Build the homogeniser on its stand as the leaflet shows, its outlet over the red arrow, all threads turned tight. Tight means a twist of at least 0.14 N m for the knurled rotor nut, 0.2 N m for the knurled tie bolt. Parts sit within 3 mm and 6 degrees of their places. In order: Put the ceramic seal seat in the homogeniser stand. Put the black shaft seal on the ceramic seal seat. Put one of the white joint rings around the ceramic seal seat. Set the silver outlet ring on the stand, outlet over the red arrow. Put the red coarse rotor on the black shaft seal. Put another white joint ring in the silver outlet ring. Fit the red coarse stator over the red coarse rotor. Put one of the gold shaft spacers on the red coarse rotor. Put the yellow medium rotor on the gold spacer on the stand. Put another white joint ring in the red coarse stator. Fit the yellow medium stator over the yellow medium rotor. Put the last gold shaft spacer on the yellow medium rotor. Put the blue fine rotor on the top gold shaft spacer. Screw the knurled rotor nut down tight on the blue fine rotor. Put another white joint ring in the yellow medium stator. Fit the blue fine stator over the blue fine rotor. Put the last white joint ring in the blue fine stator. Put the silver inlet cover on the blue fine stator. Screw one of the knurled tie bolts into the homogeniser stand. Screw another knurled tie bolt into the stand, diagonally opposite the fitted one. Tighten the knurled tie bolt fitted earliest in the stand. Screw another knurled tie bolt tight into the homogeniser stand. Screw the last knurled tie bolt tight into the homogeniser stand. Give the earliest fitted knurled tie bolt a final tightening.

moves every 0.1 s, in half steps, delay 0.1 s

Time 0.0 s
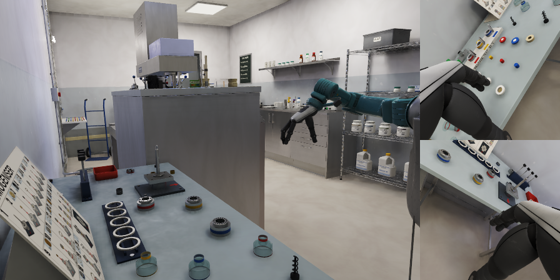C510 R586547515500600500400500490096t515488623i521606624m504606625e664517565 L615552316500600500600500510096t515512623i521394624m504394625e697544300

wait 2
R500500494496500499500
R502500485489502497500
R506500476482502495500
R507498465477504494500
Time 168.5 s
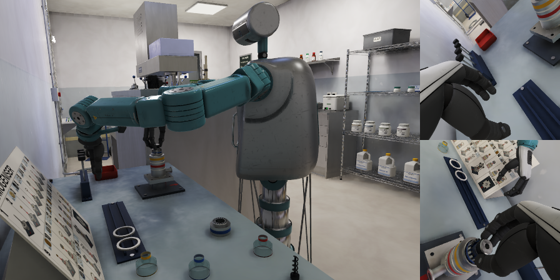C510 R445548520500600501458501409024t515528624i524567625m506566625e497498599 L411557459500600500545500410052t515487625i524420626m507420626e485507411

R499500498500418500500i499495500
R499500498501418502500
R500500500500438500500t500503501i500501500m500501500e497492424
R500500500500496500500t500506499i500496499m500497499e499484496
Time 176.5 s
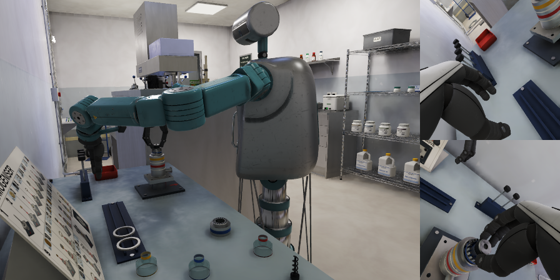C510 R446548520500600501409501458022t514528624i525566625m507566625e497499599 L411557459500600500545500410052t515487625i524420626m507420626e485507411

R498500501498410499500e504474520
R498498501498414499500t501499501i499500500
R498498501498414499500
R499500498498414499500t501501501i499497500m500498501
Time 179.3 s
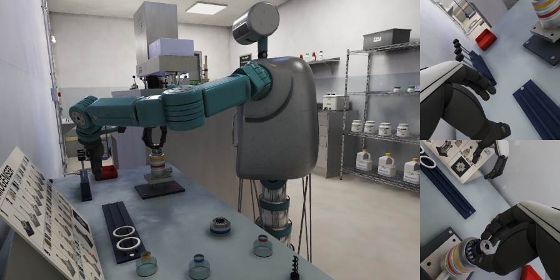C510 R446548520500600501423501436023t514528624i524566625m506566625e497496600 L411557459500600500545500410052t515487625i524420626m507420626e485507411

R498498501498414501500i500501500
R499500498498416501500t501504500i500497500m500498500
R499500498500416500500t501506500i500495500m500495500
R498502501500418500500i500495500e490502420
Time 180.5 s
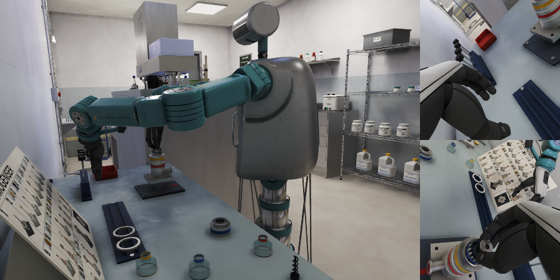C510 R446548520499600501457500410014t514533624i524562625m506562625e497493600 L411557459500600500545500410052t515487625i524420626m507420626e485507411

R499500498499582498500t505526490e500514500
R499500498498584501500t505525490i497487496e499544490
R499500498500596500500t505524491i497488496m499489496e496542466
R498500499500612500500t504521492i498489497m499490496
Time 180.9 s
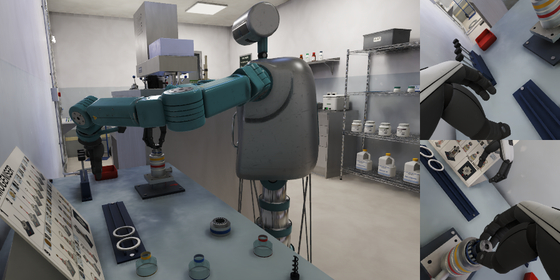C510 R446548520500600500414500449015t514533624i524562625m506562625e497498598 L411557459500600500545500410052t515487625i524420626m507420626e485507411

R498500499500624500500t501510497i499495498m500496498
R498500501501624502500t499500500i501500500m501501500e491498396
R498498501502560501500t499500500i500501500m501502500
R498498501502470499500t501500500i500502500m500502500
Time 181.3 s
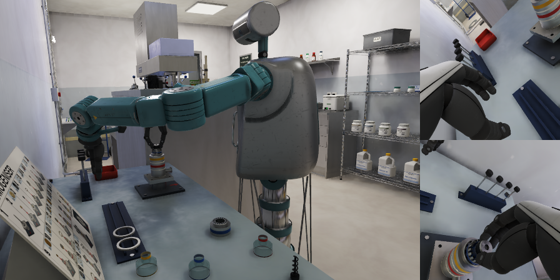C510 R446548520500600499402500521017t513531624i524562625m506562625e495499584 L411557459500600500545500410052t515487625i524420626m507420626e485507411

R501500504501412498500t501499500i500503500m500502500
R501502504500394500500t501498499i500505500m500504500e510500585
R501502502500392500500t501496499m500504500
R500500500499394498500t501499500i499500500m500500501
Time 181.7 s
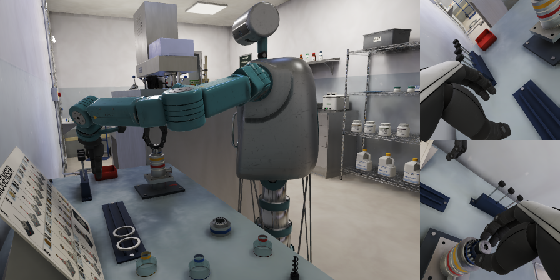C510 R446548520500600500405500469023t514528624i524566625m507566625e497499597 L411557459500600500545500410052t515487625i524420626m507420626e485507411

R500500500499400498500t501505500i500496500m500496500e506490529
R498500501498406499500t501504500i500496500
R498498501498420501500t500505500i500496500m500495500
R501500502498454499500t500499500i499500500m500495500
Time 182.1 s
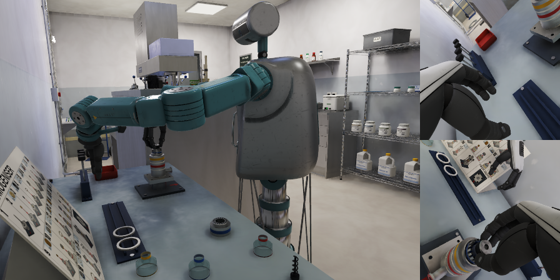C510 R445548520500600501447501415019t515530624i524565625m507564625e497499600 L411557459500600500545500410052t515487625i524420626m507420626e485507411

R501500504498494501500t500506498i499496499m500498499
R503500503500534500500t501518494i498491497m499493496e502482516
R505500505500562500500t503528489i498485495m499488494
R503500503499576498500t504527489i498484495m499486494
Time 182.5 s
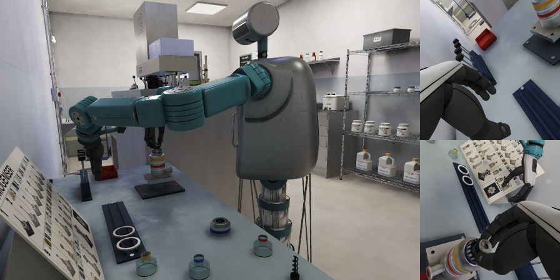C510 R446548520500600500444500417016t514533623i524564625m506563625e498497602 L411557459500600500545500410052t515487625i524420626m507420626e485507411

R502500501499582498500i498483494m500485493
R502500501500584500500
R502500501501578502500e492508465
R502498501501548502500
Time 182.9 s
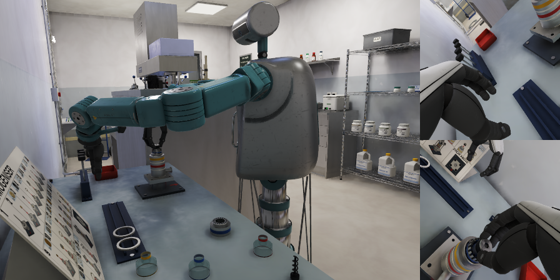C510 R446548520500600500408500460014t515534623i525564625m507563625e496496598 L410557459500600500545500410052t515487625i524420626m507420626e485507411

R502498501500520500500
hold
hold
Rt504524490i496485494
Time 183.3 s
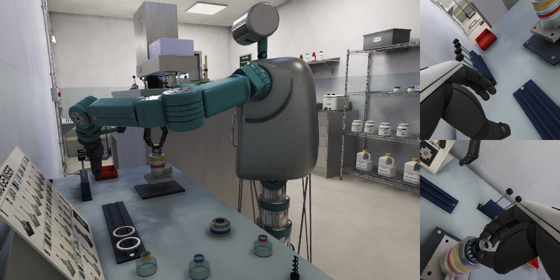C510 R446548520500600500403500474014t515534623i525564625m507563625e496496596 L410557459500600500545500410052t515487625i524420626m507420626e485507411

Rt502512496i498493498m499493497
Rt500499500i501500500m500500501
Ri501501500m500501500
R501500502t500498500i500501500m500501500
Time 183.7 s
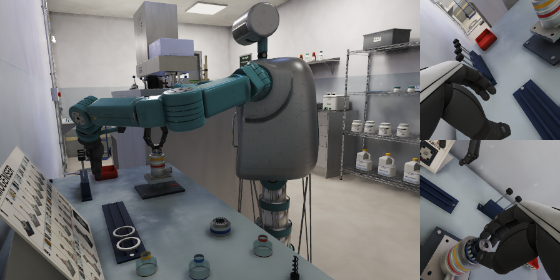C510 R446548520500600500403500474018t514532623i526566626m507565626e496496596 L411557459500600500545500410052t515487625i524420626m507420626e485507411

Rt500498500i499501500m500502499
Rt500497500i499502500
Rt500498500m500502499
Rt500499500i500501499m500501500
R498500499500474500500m500499500
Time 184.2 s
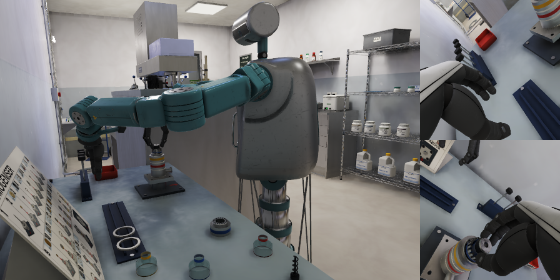C510 R446548521500600500403500474023t514530623i525568626m507567625e496496596 L411557459500600500545500410052t515487625i524420626m507420626e485507411

R495500497500434500500i500499500m500499500
R495500497500410500500t500499500e506500529
R496500499500406500500t501498500i499499500
R498498499498410501500t501498501i499499500
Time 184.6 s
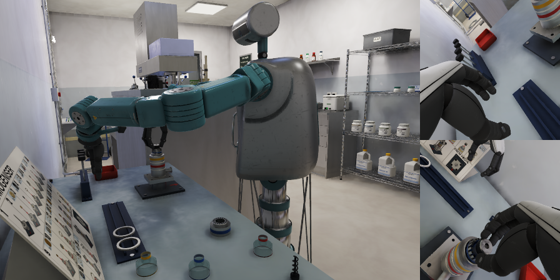C510 R446548520500600501420501440022t514530623i525568625m507567625e497497600 L411557459500600500545500410052t515487625i524420626m507420626e485507411

R498498501498412501500
R498500501500412500500i499500500e496518464
R499500498500414500500t500503500i499495500m499496500
R499500498500416500500t500504500
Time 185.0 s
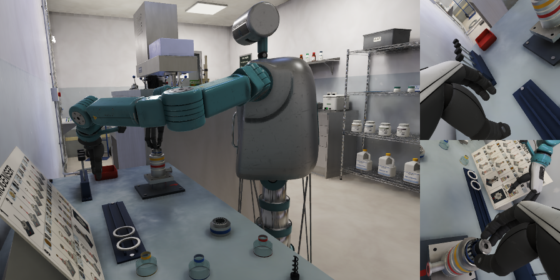C510 R445548520500600500479500402024t515528624i524567625m507567625e496501594 L411557459500600500545500410052t515487625i524420626m507420626e485507411

R500500500500422500500t500504500i500495500m500496500e490484407
R500500500501470502500t500501500i500501500m500501500
R498498501501532502500t501508498i499496499m500497499
R501500502500570500500t502520493i498490497m499491496
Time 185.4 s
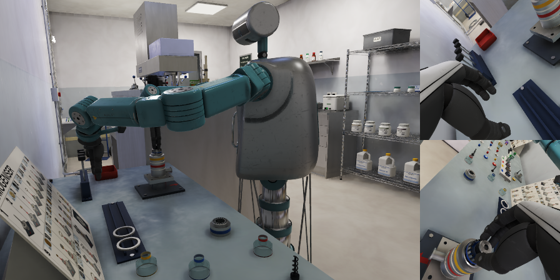C510 R445548520500600500517500402019t515530625i524564626m507563625e495499584 L411557459500600500545500410052t515487625i524420626m507420626e485507411

R501500502500580500500t503530488i498484495m499486494
R500500500500580500500t504527488i498484494
R500498500498580501500t505527489i497483494m500486494
R502500499498582501500t507524491i497486495m500489495e504472522
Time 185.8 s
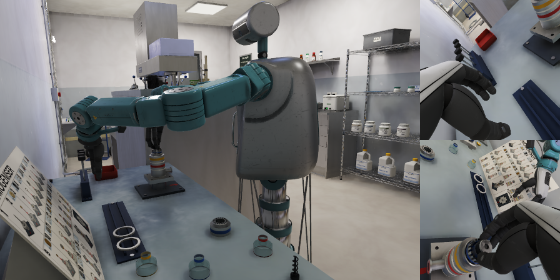C510 R445548520500600501459501409014t511533623i525562625m506562624e497494600 L411557459500600500545500410052t515487625i524420626m507420626e485507411

R502500499500584500500t508518494i497489497m500491497e502508506
R500500500500586500500t511519493m499490496e499542488
R498500501500600500500t512520493e494538464
R496500501500616500500t511519494i497491497
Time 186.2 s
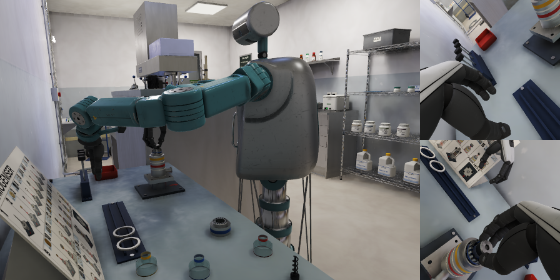C510 R446548520500600500419500441014t509533623i525560625m507563625e497496600 L411557459500600500545500410052t515487625i524420626m507420626e485507411

R498500501500624500500t505508498i498495498m500495498
R501498496500622500500t500499500i500499499m501504501
R502498493501558502500t500498500m501507502
R502500493501470502500t502497501i500501500m501507502
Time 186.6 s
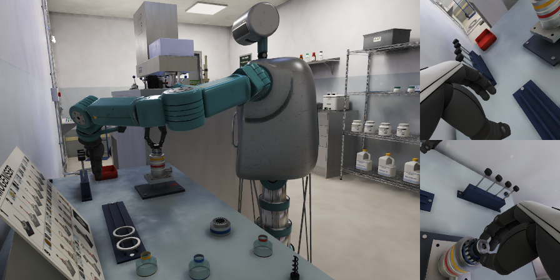C510 R445548521501600500402501521012t507533623i524562625m506559623e495499585 L411557459500600500545500410052t515487625i524420626m507420626e485507411

R500502500500412500500t502498500i500502500m500504501e504494574
R501502502499394498500t502497500i500504500m500505500
R500500500499392498500t504495500i500506500
R502500499499394498500t506498501i499502500m500499500e511502553
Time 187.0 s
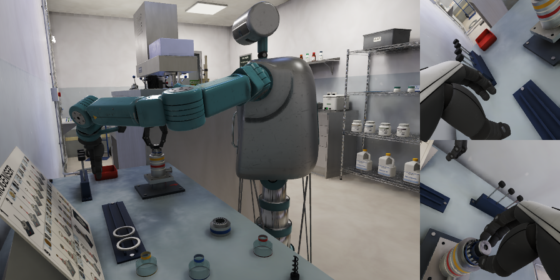C510 R445548520500600500402500478021t509529623i525564625m507566625e496499594 L411557459500600500545500410052t515487625i524420626m507420626e485507411

R500498500498400501500t505504501i499496500m500496500e505486532
R496498501498408501500t503504501i499495500
R496498501498420501500t501505500i500495500m500495500
R501500502t501505500i500501500m500495500
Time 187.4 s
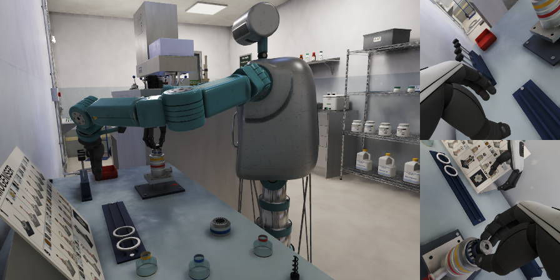C510 R446548520500600501441501420020t514530624i524564625m507565625e497498601 L411557459500600500545500410052t515487625i524420626m507420626e485507411

R503500503498496501500t500501500i500499500m499500500
R503500503500534500500t501513496i499492497m499496497
R503500503499560498500t502522492i498486496m499490495e501470512
R503500503499576498500t504529488i497482494m500485493
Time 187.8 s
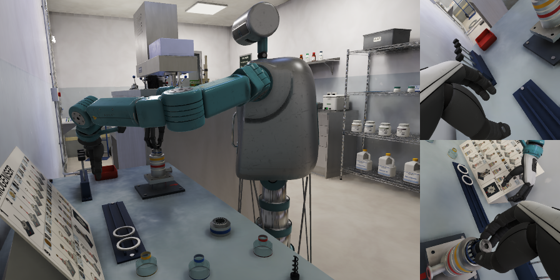C510 R446548520500600500444500417016t514533624i524564625m506564625e497498602 L411557459500600500545500410052t515487625i524420626m507420626e485507411

R502500501500582500500t505527489
R502500501501584502500m499484493
R501498504501578502500t510526489e493512467
R500498506500550500500m498482492
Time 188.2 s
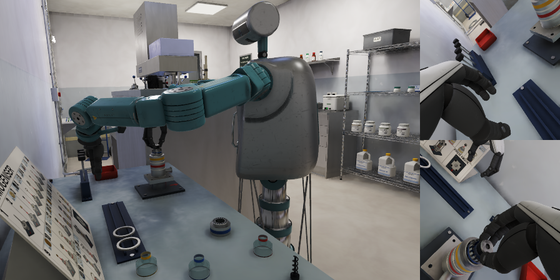C510 R446548520500600500411500454013t508535623i525561625m507565625e497495599 L411557459500600500545500410052t515487625i524420626m507420626e485507411

Rt514525489
hold
Rt516525489i496485494
Rt515523490
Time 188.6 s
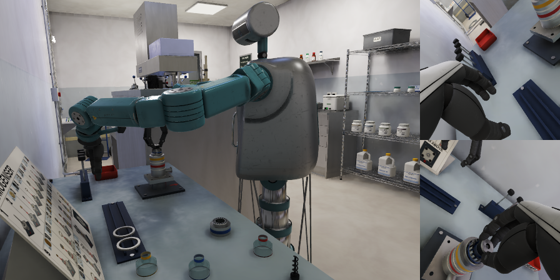C510 R446548520500600499404500473011t507536622i526562625m505564625e496497596 L411557459500600500545500410052t515487625i524420626m507420626e485507411

Rt508512497i498493498m500492497
Rt499500500i499500500m500501500
Rt499499500i499501500
Rt500499500i499501500m500502500
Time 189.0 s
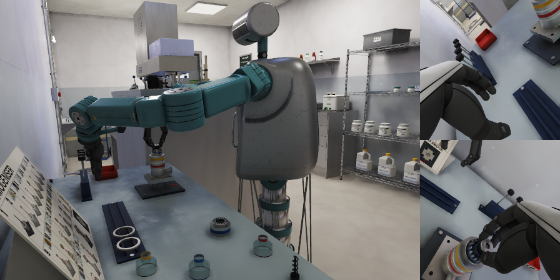C510 R447548520500600499404500473014t507535623i526563626m505566625e496497596 L411557459500600500545500410052t515487625i524420626m507420626e485507411

Rt500498500i499501500m500501500
Rt500497500i500502500m500503500
Rt500496500i500502499
Rm500501500
